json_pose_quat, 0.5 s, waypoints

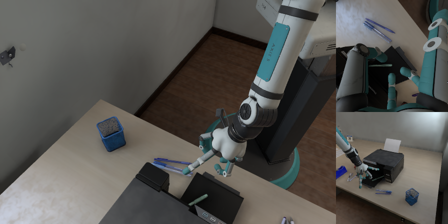R 477 365 143, 30 -10 -95, -55 79 -26, 42, tips 0 -30 133, 111 -36 131, 17 23 132, -17 23 132, -111 -36 131. Camera 713 736 870, -15 -63 -76, -97 24 0
{"arm": {"position": [0.477, 0.365, 0.143], "rotation": [0.127, -0.307, 0.938, -0.095], "gripper": 0.042, "thumb": [0.000, -0.030, 0.133], "index": [0.111, -0.036, 0.131], "middle": [0.017, 0.023, 0.132], "ring": [-0.017, 0.023, 0.132], "little": [-0.111, -0.036, 0.131]}}

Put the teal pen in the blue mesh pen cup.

{"arm": {"position": [0.478, 0.398, 0.093], "rotation": [0.138, -0.158, 0.977, 0.023], "gripper": 0.045, "thumb": [0.000, -0.030, 0.132], "index": [0.114, -0.037, 0.128], "middle": [0.018, 0.025, 0.132], "ring": [-0.017, 0.025, 0.132], "little": [-0.113, -0.036, 0.129]}}
